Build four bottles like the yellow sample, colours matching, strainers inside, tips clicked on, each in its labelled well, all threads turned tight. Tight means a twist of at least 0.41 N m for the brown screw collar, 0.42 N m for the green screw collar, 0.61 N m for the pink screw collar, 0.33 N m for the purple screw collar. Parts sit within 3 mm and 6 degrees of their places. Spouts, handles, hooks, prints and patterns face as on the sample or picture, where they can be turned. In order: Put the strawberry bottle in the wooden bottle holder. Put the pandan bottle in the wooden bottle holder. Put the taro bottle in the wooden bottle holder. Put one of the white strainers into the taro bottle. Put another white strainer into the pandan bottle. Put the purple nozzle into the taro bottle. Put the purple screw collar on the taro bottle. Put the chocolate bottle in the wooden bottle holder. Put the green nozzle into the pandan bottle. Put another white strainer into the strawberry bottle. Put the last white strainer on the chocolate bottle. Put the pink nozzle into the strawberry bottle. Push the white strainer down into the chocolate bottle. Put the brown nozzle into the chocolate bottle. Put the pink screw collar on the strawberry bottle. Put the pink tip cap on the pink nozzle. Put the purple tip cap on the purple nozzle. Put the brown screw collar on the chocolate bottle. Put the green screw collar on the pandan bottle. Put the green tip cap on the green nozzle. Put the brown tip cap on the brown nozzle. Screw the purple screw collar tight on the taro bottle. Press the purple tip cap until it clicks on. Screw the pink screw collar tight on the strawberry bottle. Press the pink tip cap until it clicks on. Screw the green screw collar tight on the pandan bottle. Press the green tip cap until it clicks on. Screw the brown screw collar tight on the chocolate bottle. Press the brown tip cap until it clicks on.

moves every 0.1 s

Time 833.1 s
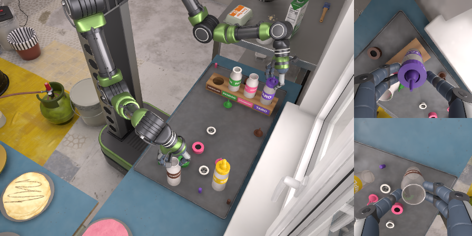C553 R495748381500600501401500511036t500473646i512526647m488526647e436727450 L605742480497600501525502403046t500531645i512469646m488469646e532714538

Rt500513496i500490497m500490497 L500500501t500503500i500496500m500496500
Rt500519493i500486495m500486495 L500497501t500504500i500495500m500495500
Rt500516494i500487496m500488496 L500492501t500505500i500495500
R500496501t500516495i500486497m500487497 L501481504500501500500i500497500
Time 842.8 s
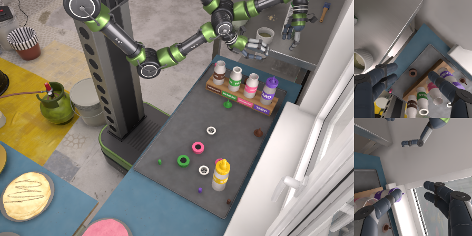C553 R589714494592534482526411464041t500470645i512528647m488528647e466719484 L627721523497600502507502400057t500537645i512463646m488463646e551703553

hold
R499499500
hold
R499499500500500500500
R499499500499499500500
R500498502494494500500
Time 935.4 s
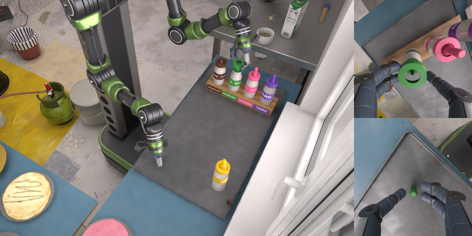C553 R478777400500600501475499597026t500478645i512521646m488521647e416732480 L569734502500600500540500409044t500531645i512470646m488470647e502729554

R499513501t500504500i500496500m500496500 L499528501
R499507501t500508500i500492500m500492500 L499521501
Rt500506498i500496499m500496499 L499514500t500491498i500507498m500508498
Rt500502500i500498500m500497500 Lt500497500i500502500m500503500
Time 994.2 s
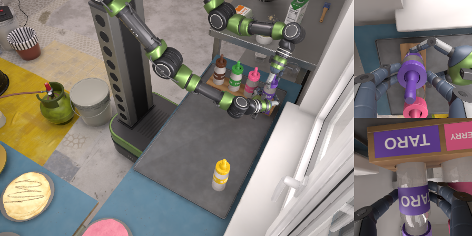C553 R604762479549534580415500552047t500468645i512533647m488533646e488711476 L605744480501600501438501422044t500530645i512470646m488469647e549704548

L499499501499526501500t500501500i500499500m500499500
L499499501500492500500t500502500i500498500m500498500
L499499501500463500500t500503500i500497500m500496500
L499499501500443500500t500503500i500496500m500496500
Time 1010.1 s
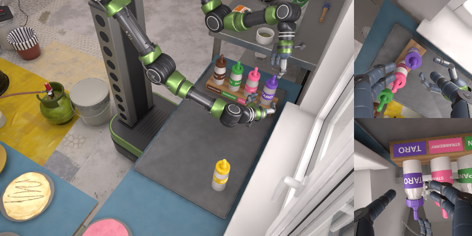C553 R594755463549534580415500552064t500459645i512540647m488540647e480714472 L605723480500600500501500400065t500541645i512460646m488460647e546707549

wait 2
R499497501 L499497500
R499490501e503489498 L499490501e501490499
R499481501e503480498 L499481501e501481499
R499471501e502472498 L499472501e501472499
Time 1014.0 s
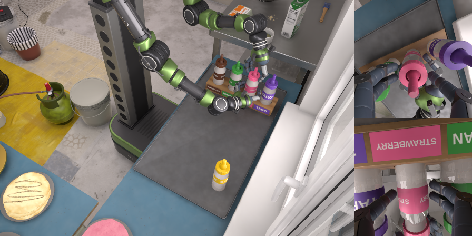C553 R585762489550520584414500551061t500460645i512538647m488538647e475705482 L587742491500600500549500413056t500537645i512464647m488464647e520711567

Rt500506500m500495500 L499501501t500495500i500505500m500505500
Rt500513497i500491498m500490498 L499500501500500500500t500495500i500505500m500504500
Rt500522493i500484496m500484496 L499500501500500500500t500498500i500502500
Rt500522493i500483496m500483496 L499499501500504500500t500490498i500508498m500508498
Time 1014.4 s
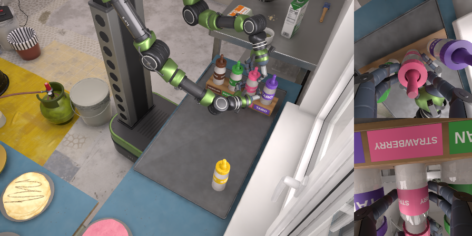C553 R586762490550520584414500551050t500466645i512533647m488534647e475705482 L587743491500600500548500412047t500533645i512468647m488469647e520711567

Rt500523493i500481495m500480495 L499499501500522500500t500482495i500514497m500514497
Ri500481496 L500499501500541500500t500479494i500516496m500516496
L500499500500556500500i500517496m500516496
L500499500500563500500t500482495i500515496m500515496
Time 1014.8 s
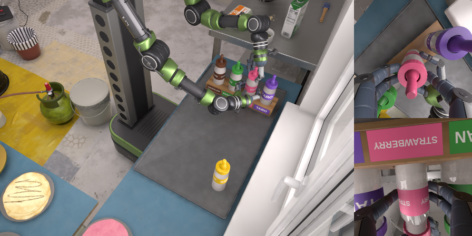C553 R586762490550521584414500551048t500468644i512533646m488533646e475705482 L586743492500600500524500403044t500531645i512469646m488471646e523710566

L500499500499565500500t500483496i500514497m500514497
L500498500499566500500t500484496m500513497
L500498500499566500500i500513497
L500498500500563500500t500488497i500510498m500510498
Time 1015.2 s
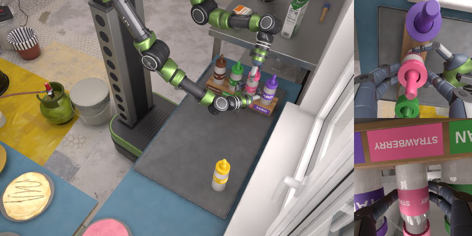C553 R586762490550521584414500552048t500468644i512533646m488533646e475705482 L587743491501600500455500411044t500531645i512470646m488471646e531706561

L500498500500547501500t500496499i500503499m500503499
L499499500500525501500t500501500i500499500m500499500
L499499500500492501500t500502500i500498500m500498500
L499499501500464500500t500503500i500497500m500497500
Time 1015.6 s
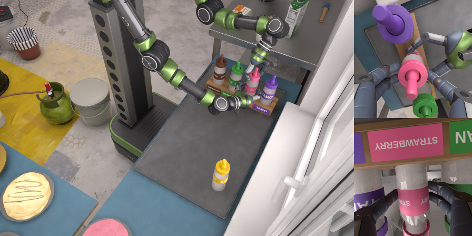C553 R586762490550520584414499551048t500468644i512533646m488533646e475706482 L587743491500600500420500440048t500533645i512468646m488469646e536703558

L499499501500445500500i500496500m500496500
L499499501500437500500t500502500i500497500m500497500
L499499500499434500500
R499499500 L499499500499434500500
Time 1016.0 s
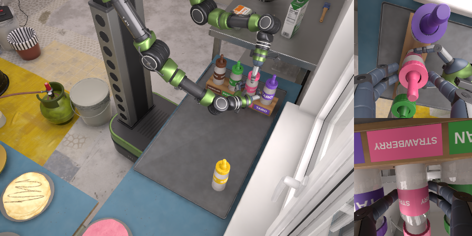C553 R586762490550521584414500551048t500468644i512533646m488533646e475706482 L587743492500600501463501407053t500536645i512465646m488466646e528708563

L499499500499434500500m500498500
L499499500499437499500
L499499499499454499500
hold
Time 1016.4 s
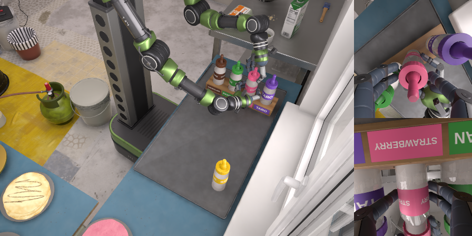C553 R586762490550521584414500551048t500468644i512533646m488533646e475705482 L587743491500600500539500408054t500536645i512465646m488465646e521711567

hold
hold
L498499501
hold
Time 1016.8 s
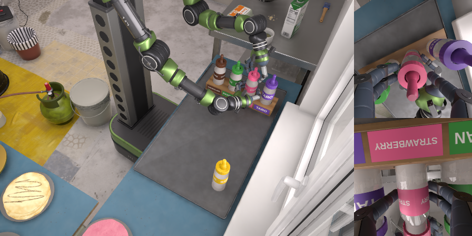C553 R586762490550521584414500551048t500468644i512533646m488533646e475705482 L587743491500600500547499412054t500536645i512465646m488464646e520711567

L498499501500500500500
hold
L499500500500499500500t500496500i500505500m500505500
L499500500500498500500t500496500
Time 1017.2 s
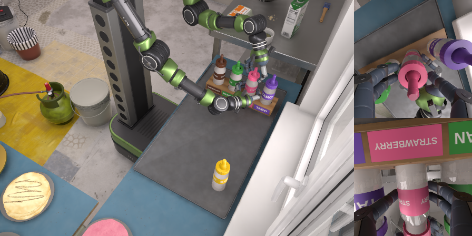C553 R586762490550521584414500551048t500468644i512533646m488533646e475705482 L587743491500600500547500412051t500535645i512467646m488466646e520711567

L499499501500509500500t500496500
L499499501500529500500t500496500i500503500m500504500
L500499501500549500500t500495500i500504500m500504500
L500499501500561500500t500486497i500510498m500510498
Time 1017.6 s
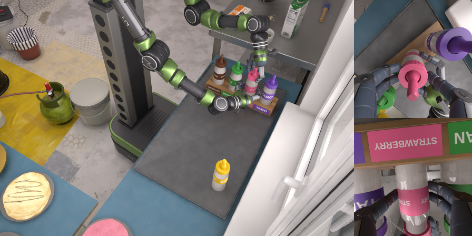C553 R586762490550521584414500551048t500468644i512533646m488533646e475705482 L587743491500600500517500402046t500533645i512470646m488469647e522711566

L500499500500565500500t500478493i500516496m500516496
L500499500499566500500t500479494i500515496m500515496
L500499500499567500500i500515496m500516496
L500498500499567500500t500482495m500515496
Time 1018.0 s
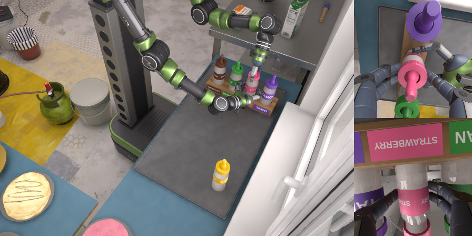C553 R586762490550521584414500551048t500468644i512533647m488533646e475706482 L587743491501600500447500415043t500531644i512471646m488470646e530707562

L499498500500556500500t500491498i500507498m500508498
L499499500500538500500t500499500i500500501m500500501
L499499500500508500500t500501500i500498500m500498500
L499499501500477500500t500502500i500497500m500497500
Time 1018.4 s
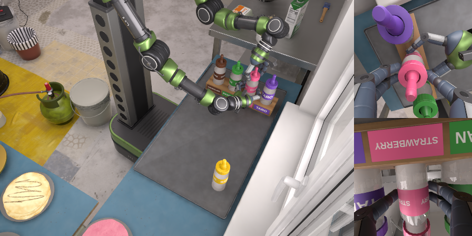C553 R586762490550520584414500551048t500468644i512533647m488533646e475706482 L587743491501600500420500440047t500533645i512469647m488468647e536702557

L499500501500453500500t500503500i500496500m500496500
L499499501500439500500i500497500m500497500
L499499500499435500500
L499499500499434500500
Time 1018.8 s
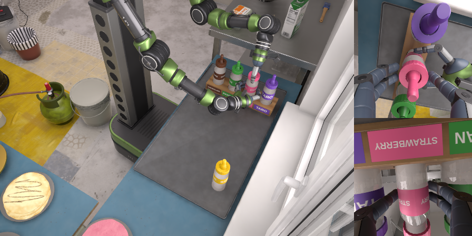C553 R586762490550521584414500551048t500468644i512533647m488533646e475705482 L587743491500600501472501404053t500536645i512466647m488465647e529707563

L499499500499434500500
L499499500499433500500
L498499500498444499500t500499501i500505500m500505500
L499499500498463499500t500501501
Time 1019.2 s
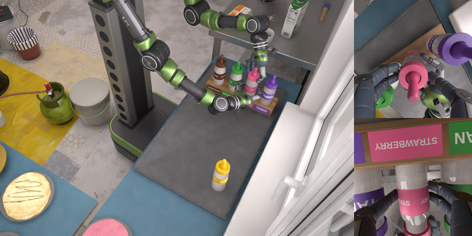C553 R586762490550521584414500551048t500468644i512533647m488533646e475705482 L587743491500600500539500408051t500535645i512468647m488467647e522711566

L499499500499492499500m500505500
Rt500521495 L499499500500523500500t500496500
L499500500501547500500t500488498i500506499m500507499
L499499500500561500500t500480495i500512497m500513497
